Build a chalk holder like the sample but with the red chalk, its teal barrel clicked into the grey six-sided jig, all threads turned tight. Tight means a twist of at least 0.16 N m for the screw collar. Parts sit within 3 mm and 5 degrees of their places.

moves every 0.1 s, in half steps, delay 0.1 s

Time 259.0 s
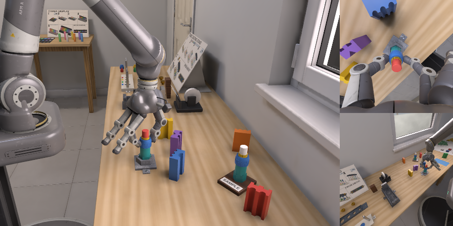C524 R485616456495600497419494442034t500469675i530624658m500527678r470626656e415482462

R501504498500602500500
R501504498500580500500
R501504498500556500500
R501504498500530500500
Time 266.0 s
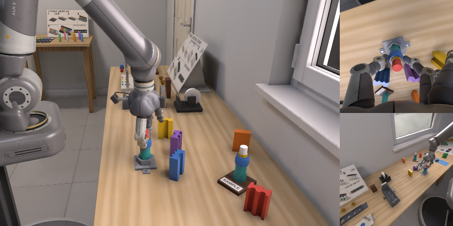C524 R486616456501600506519494598034t500469675i530625656m500527677r470621661e412481455

R500506500500584500500
R500506500500584500500
R500506500500584500500
R500506500500584500500
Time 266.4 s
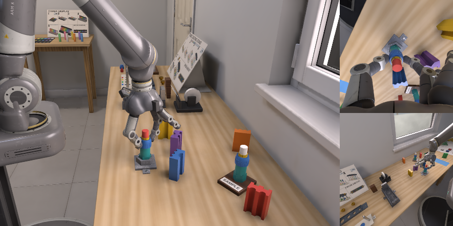C524 R486616456504600504573494568034t500470675i530625656m500527677r470621661e410480455

R502506501500582500500
R502506501500582500500
R502506501501584498500
R502506501501584498500
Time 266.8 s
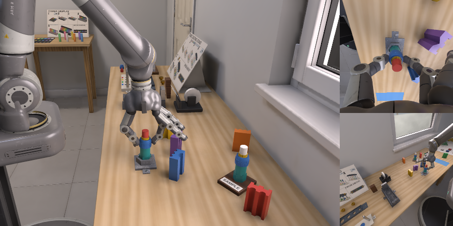C524 R486616456505600500599495510034t500469675i530625656m500527677r470621661e409480455

R502506501500584500500
R502506501498584499500
R502506501498586499500
R502506501500590500500
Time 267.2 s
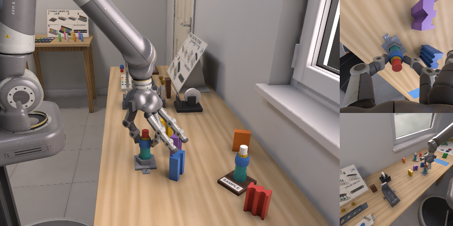C524 R485617456505600497585494448034t500469675i530625656m500527677r470621661e410480456

R502506501500592500500e510504520
R502506501498594499500
R502506501498598499500
R503506500500598500500
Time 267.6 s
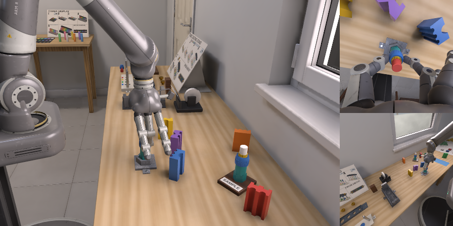C524 R485617456502600494530494405034t500470675i530625656m500527677r470621661e411481459

R503506500500592500500
R503506500500582500500
R501506498500568500500
R501504498500552500500
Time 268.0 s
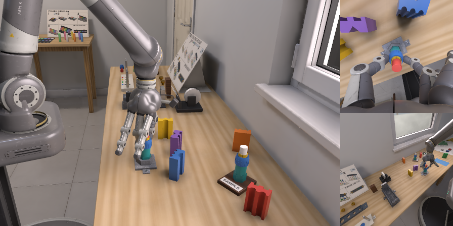C524 R485617456498600494462494408034t500470675i530625656m500527677r470621661e414482462

R502504501500538500500
R503506500500528500500
R503506500500524500500
R503504500500522500500
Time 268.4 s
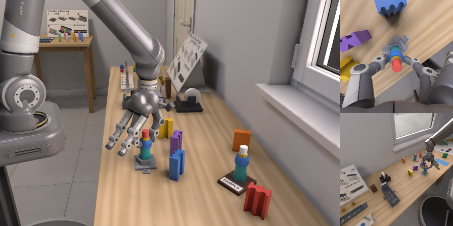C524 R485617456496600495435493424034t500470675i530625656m500527677r470621661e415482463

R501504498500518500500
R501506498501512498500
R501506498501510498500
R500500500500500500500
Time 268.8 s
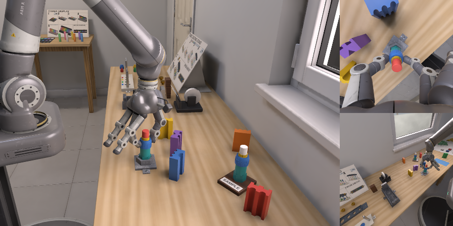C524 R485617456495600496427494432034t500470675i530625656m500527677r470621661e415482464

hold
hold
hold
hold
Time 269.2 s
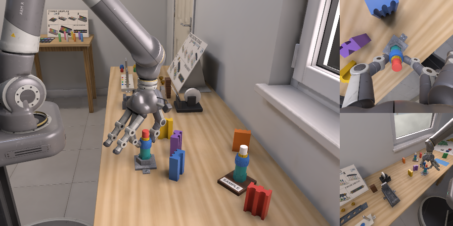C524 R485617456495600496427494432034t500470675i530625656m500527677r470621661e415482464

Rt500515496i500501499m500476492r500503497
Rt500506499i500501500m500491498r500501499
Rt500499500m500501500r500501500
Rt500498500i500499501m500502500r500501499
Rt500497500i500499500m500502500r500501499
R501502498t500496500i500502498m500503500
Rt500488500i500503497m500512500r500502498
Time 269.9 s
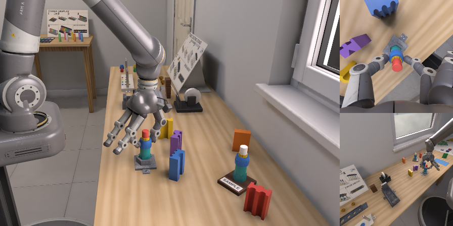C524 R485617456495600496427494432040t500467676i530624658m500530678r470621661e415482464

Rt500483500m500518500r500503498
Rt500486500i500502498m500515500r500503497
hold
hold
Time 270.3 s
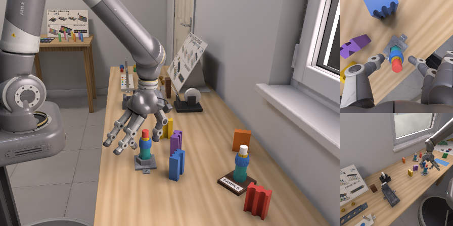C524 R485617456495600496427494432068t500454676i530624658m500545678r470623659e415482464

Rr500501499
hold
R500498500
R500496500
R500482500
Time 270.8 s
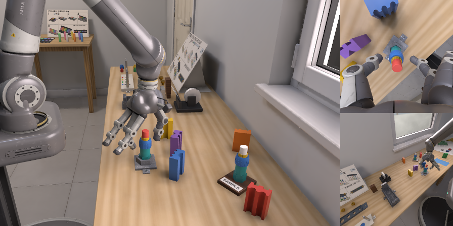C524 R485617456495600496427494432074t500450676i530624658m500548678r470624657e415482464

R500464500
R498442499
R498426499
R497420500
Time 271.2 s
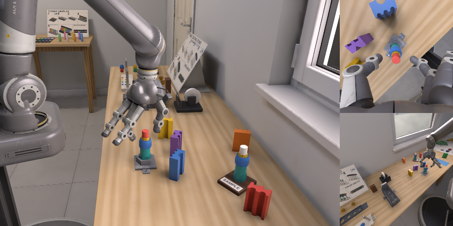C524 R485607456496600496427494432075t500450676i530624658m500548678r470624657e409481459

R489424502
R466438500
R445456497
R447474498
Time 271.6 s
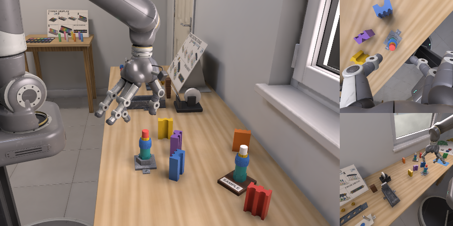C524 R480591456496600496427494432075t500450676i530624658m500548678r470624657e397479446

R461486499
R480496500
hold
hold
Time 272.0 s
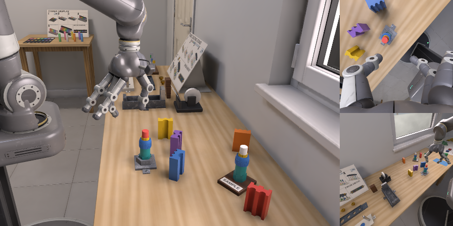C524 R473589455496600496427494432075t500450676i530624658m500548678r470624657e388480436

hold
hold
hold
hold
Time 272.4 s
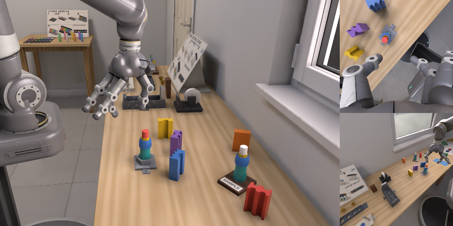C524 R473589455495600496427494432075t500450676i530624658m500548678r470624657e388480437

hold
hold
hold
hold
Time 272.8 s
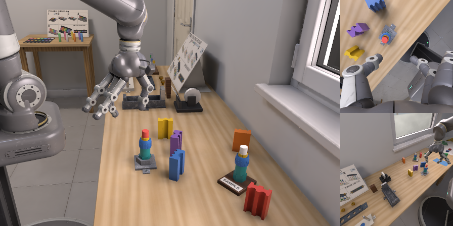C524 R473589455495600496427494432075t500450676i530624658m500548678r470624657e388480437

done
